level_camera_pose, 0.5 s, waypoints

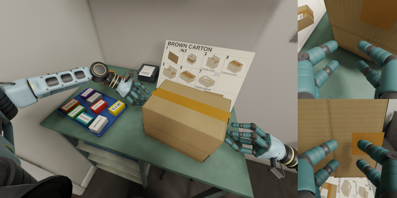R 290 389 212, -87 0 49, 0 -100 0, 30, tips 18 -23 131, 19 23 131, -19 23 131, -19 -23 131. L -21 402 402, 81 58 -6, -7 0 -100, 29, tips 18 23 131, 19 -23 131, -19 -23 131, -19 23 131. Base. Head 18 46. Camera 514, 0 72 70, 100 0 0
R572597303413500549500400500030t500500500i500500500m500500500r500500500 L495600351581558494493500400029t500500500i500500500m500500500r500500500 B500500500 E500500

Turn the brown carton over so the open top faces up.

R568597305413500549500400500030t500501500 L499600348581558494493500400029t500501500m500499500
